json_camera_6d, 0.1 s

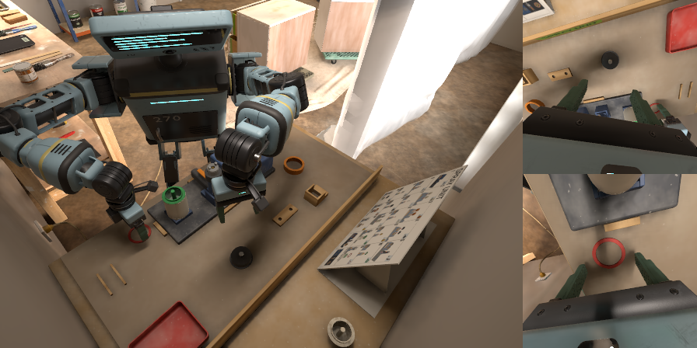R -374 155 881, -5 68 74, 74 52 -43, 86. L -54 94 725, -5 67 74, -94 22 -26, 76. Base. Camera 835, 5 -67 -74
{"right": {"position": [-0.374, 0.155, 0.881], "rotation": [0.674, -0.521, 0.524, 0.737, 0.521, -0.430], "gripper": 0.086}, "left": {"position": [-0.054, 0.094, 0.725], "rotation": [0.341, 0.704, -0.622, -0.939, 0.221, -0.264], "gripper": 0.076}, "base": [0.000, 0.000, 0.000]}

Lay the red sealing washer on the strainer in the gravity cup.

{"right": {"position": [-0.371, 0.158, 0.886], "rotation": [0.674, -0.522, 0.523, 0.737, 0.520, -0.431], "gripper": 0.086}, "left": {"position": [-0.046, 0.098, 0.721], "rotation": [0.374, 0.696, -0.613, -0.926, 0.246, -0.286], "gripper": 0.076}, "base": [0.000, 0.000, 0.000]}
